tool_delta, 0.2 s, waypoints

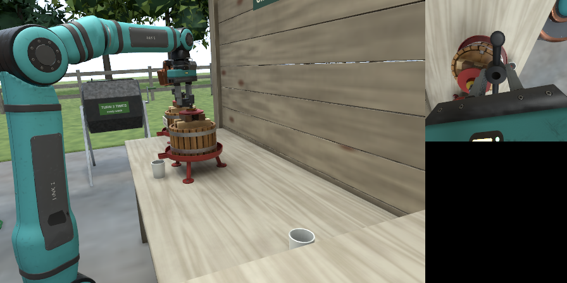R -117 133 1105, 0 100 -1, -68 0 -74, 38. Camera 457, -1 26 96, 100 5 0

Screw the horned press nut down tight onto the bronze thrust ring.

R465447474500499505490
